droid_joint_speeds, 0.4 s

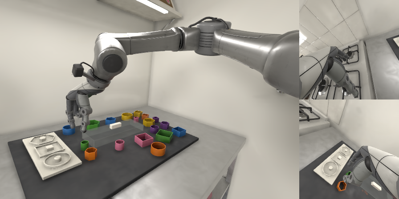R joints 89 85 -91 105 -105 56 -114, 613 -350 117, -4 11 -99, 95 -29 -7, 21, tips 14 25 134, 17 77 136, 7 47 81, -11 43 72. L joints 86 35 -57 105 58 -100 79, 674 0 254, 0 0 -100, -100 0 0, 104, tips 9 10 133, 25 -112 135, 7 -113 135, -11 -113 131. Torso joints 670. Base. Camera 291 8 320, 27 -93 -23, -95 -30 9

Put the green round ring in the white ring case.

[0.42, -0.07, -0.64, -0.06, -0.13, -0.16, 0.16, 0.80, 0.000, 0.000, 0.000, 0.000, 0.000, 0.000, 0.000, 0.000, 0.000, 0.000, 0.000, 0.000, 0.00, 0.00, 0.00, 0.00, 0.00, 0.00, 0.00, 0.00, 0.000, 0.000, 0.000, 0.000, 0.000, 0.000, 0.000, 0.000, 0.000, 0.000, 0.000, 0.000, 0.002, 0.000, 0.000, 0.000]
